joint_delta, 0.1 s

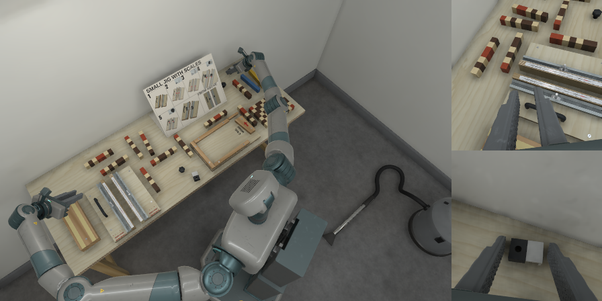R joints 45 60 -10 37 -110 61 -37, 658 -868 21, 64 -9 -76, -14 -99 -1, 62. L joints 101 43 -100 63 -45 74 -68, 757 256 223, 9 -64 -76, -99 -14 0, 22. Torso joints 696. Base. Camera 10 328 1472, 23 -42 -88, -85 -52 2

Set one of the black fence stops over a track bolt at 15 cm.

R501499500499500500500500 B500500500
